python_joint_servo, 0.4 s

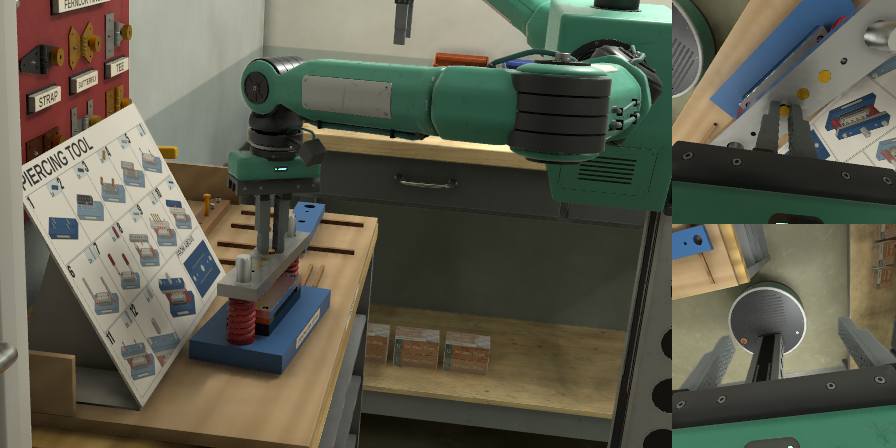R joints 119 51 -86 123 -60 101 -104, 409 -203 341, 0 1 -100, 0 -100 -1, 110. L joints 118 77 -121 108 -86 86 -28, 502 474 139, 0 2 -100, 85 53 1, 10. Torso joints 615. Base. Camera 253 1670 566, 13 -94 -31, -99 -16 6
right.servo_j([2.084, 0.894, -1.503, 2.153, -1.039, 1.765, -1.817])
right.gripper.move(0.110)
left.servo_j([2.068, 1.342, -2.108, 1.891, -1.499, 1.496, -0.496])
left.gripper.move(0.010)
torso.move(0.615)
base.move(0.000, 0.000, 0.000)

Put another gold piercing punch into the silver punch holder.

right.servo_j([2.086, 0.894, -1.501, 2.154, -1.037, 1.766, -1.816])
left.servo_j([2.120, 1.340, -2.153, 1.890, -1.474, 1.495, -0.503])
left.gripper.move(0.025)
